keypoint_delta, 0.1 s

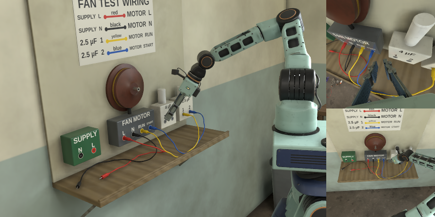R 3 450 1575, -56 82 8, 13 -1 99, 23. Camera 588, -1 26 97, 100 5 0

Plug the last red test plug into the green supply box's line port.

R469499467503498482491498482
